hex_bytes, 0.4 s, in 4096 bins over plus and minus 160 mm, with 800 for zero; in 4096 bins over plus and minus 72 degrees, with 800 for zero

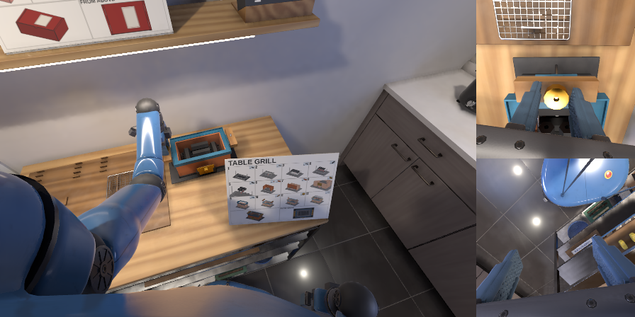R 242 750 17, 0 100 0, -97 0 23, 94. L -318 721 579, 0 100 0, -11 0 99, 38. Base. Camera 1739, 0 81 59, 100 0 0

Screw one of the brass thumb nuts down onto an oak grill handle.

8008008008008008000007FF80480480B8002F4979800800800
